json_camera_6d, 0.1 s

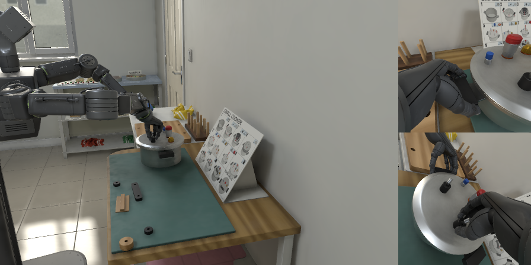R -202 21 1403, 0 94 34, 57 -28 77, 15, tips 12 25 105, 20 52 106, 5 53 106, -8 36 47, -18 35 42. L -214 10 1584, 17 93 -33, -96 9 -26, 60, tips 13 -3 105, 18 -76 105, 3 -76 105, -11 -76 102, -23 -77 91. Base. Camera 624, 0 -94 -33
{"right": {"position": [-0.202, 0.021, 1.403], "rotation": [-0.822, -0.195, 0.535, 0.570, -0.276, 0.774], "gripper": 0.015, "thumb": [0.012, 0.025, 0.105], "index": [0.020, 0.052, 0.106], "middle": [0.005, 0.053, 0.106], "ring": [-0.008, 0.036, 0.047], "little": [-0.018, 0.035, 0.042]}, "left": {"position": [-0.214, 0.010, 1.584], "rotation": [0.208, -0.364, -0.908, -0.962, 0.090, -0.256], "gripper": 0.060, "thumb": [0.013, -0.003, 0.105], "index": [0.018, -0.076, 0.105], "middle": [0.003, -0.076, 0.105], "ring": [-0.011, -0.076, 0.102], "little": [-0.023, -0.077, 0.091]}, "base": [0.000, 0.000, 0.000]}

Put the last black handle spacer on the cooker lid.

{"right": {"position": [-0.201, 0.022, 1.403], "rotation": [-0.822, -0.195, 0.535, 0.570, -0.275, 0.774], "gripper": 0.020, "thumb": [0.012, 0.023, 0.105], "index": [0.020, 0.055, 0.106], "middle": [0.005, 0.056, 0.106], "ring": [-0.008, 0.036, 0.047], "little": [-0.018, 0.035, 0.042]}, "left": {"position": [-0.214, 0.009, 1.584], "rotation": [0.209, -0.364, -0.908, -0.962, 0.089, -0.257], "gripper": 0.045, "thumb": [0.013, -0.008, 0.105], "index": [0.017, -0.073, 0.106], "middle": [0.004, -0.074, 0.105], "ring": [-0.010, -0.077, 0.102], "little": [-0.023, -0.078, 0.091]}, "base": [0.000, 0.000, 0.000]}
